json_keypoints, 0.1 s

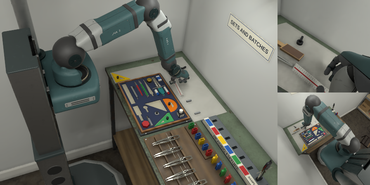R 634 139 843, -5 19 -98, 99 -8 -7, 18, tips 17 24 106, 17 70 108, 6 44 75. Base. Camera -33 -840 1893, 29 66 -70, 93 -38 3
{"arm": {"points": [640.4, 115.6, 960.1, 615.1, 140.3, 843.8, 653.2, 137.4, 841.2], "thumb": [17.0, 23.8, 106.3], "index": [17.1, 70.3, 107.6], "middle": [5.8, 43.9, 74.6]}, "base": [0.0, 0.0, 0.000]}

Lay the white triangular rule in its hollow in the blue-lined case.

{"arm": {"points": [637.4, 116.1, 958.6, 613.3, 146.5, 843.4, 651.5, 142.0, 840.7], "thumb": [16.6, 23.5, 106.3], "index": [17.0, 70.6, 107.7], "middle": [5.7, 43.9, 74.7]}, "base": [-0.1, 0.0, -0.001]}
